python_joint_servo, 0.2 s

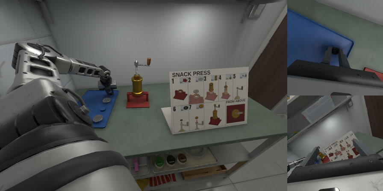R joints 55 45 -7 135 -106 68 40, 407 -124 1218, 68 73 -7, 68 -67 -31, 110. L joints 19 100 -53 78 -91 44 51, 312 700 802, 18 32 -93, 88 -48 0, 22. Torso joints 343. Base. Head 50 36. Camera 96 67 1232, 52 62 -59, 76 -64 0
right.servo_j([0.959, 0.777, -0.129, 2.359, -1.855, 1.182, 0.703])
right.gripper.move(0.110)
left.servo_j([0.335, 1.746, -0.925, 1.369, -1.589, 0.775, 0.885])
left.gripper.move(0.022)
torso.move(0.343)
base.move(0.000, 0.000, 0.000)
head.move(0.871, 0.627)

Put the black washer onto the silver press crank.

left.servo_j([0.337, 1.751, -0.923, 1.372, -1.587, 0.778, 0.884])
left.gripper.move(0.017)
head.move(0.868, 0.627)
